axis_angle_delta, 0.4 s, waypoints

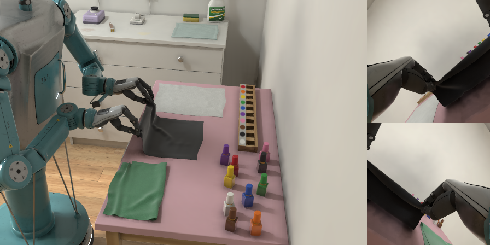R 479 -97 840, 79 0 -61, 61 0 79, 0, tips 15 35 123, 21 46 124, 4 43 124. L 477 107 840, 80 0 -60, -60 0 -80, 0, tips 15 -38 125, 22 -50 126, 3 -46 125. Base. Camera 756 -1247 1560, -10 86 -51, 99 13 3

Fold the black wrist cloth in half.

right position: 3.4 0.0 1.2; rotation: -0.02 1.00 0.00 12.7; thumb: 0.5 3.4 -1.8; index: -0.4 -2.3 -1.3; middle: 0.1 -1.0 -0.7
left position: 3.4 0.0 1.2; rotation: 0.00 1.00 0.00 12.8; thumb: 0.6 -4.1 -2.3; index: -0.5 2.8 -1.6; middle: 0.2 1.3 -0.8
